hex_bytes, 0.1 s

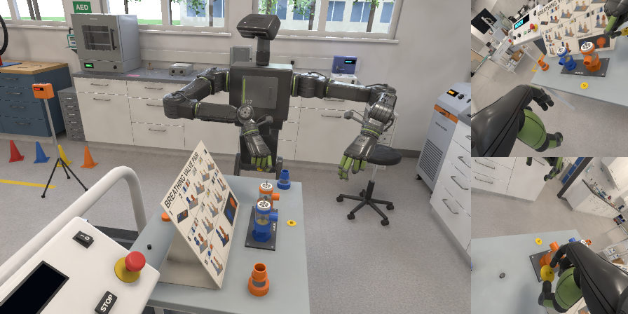R 113 551 1056, -1 100 -1, 49 -1 -87, 16, tips 17 25 107, 18 68 108, 6 44 64, -10 41 58, -21 41 52. L 403 486 924, 0 100 1, 74 -1 67, 52, tips 15 -13 124, 24 -80 126, 6 -80 125, -10 -40 66, -22 -40 59. Base. Camera 692, 1 43 90, 100 -3 0

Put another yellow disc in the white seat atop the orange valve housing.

77F8E678C800800800FD580080080080080080080080080080080080080080080080080080080080080075C800800800800800800800800800800800800800800800800800800
